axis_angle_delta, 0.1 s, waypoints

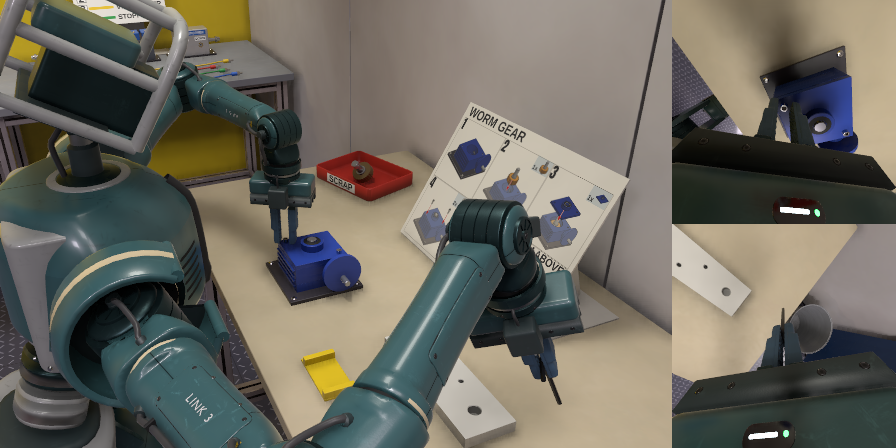R 453 -388 185, 44 0 -90, 74 -57 36, 4. L 345 199 78, 0 1 -100, 85 -53 -1, 17. Base. Camera 28 -831 666, 33 82 -47, 92 -38 -2

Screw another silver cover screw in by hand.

right position: 0.0 0.0 0.0; rotation: -0.44 -0.88 0.18 0.3; gripper: 0.0
left position: 0.0 0.0 0.0; rotation: 0.00 0.00 1.00 28.5; gripper: 0.0
base: 0.0 0.0 0.0
